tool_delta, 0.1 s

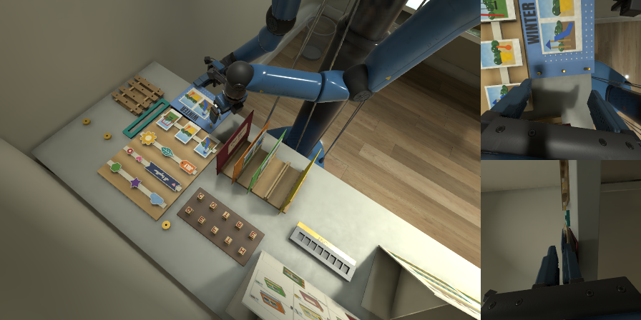R -113 763 725, -70 -1 -71, -9 99 7, 12. L 2 699 546, -16 97 20, 78 0 62, 94. Base. Camera 788, 7 89 46, 100 -8 0

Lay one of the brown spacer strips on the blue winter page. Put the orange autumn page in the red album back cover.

R503500484 B500500500
